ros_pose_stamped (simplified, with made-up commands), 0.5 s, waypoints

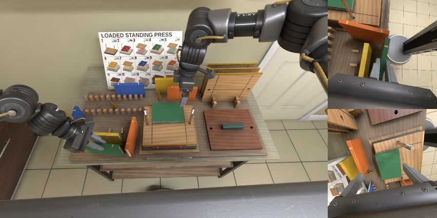R 543 -98 196, 1 9 -100, -100 4 -1, 110. L 353 225 135, -8 -47 -88, -99 16 0, 14. Base. Camera 121 -1 725, 54 -3 -84, -6 -100 0
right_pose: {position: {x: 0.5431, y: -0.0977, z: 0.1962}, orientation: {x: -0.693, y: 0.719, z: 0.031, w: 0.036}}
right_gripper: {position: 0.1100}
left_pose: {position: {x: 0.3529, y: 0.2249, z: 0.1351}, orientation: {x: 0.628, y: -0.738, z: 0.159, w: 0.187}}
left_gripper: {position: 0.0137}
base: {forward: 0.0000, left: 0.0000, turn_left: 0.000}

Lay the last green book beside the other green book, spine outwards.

right_pose: {position: {x: 0.5877, y: -0.2201, z: 0.2591}, orientation: {x: -0.683, y: 0.710, z: 0.113, w: 0.125}}
right_gripper: {position: 0.0299}
left_pose: {position: {x: 0.3530, y: 0.2216, z: 0.2249}, orientation: {x: 0.624, y: -0.742, z: 0.163, w: 0.186}}
left_gripper: {position: 0.0065}
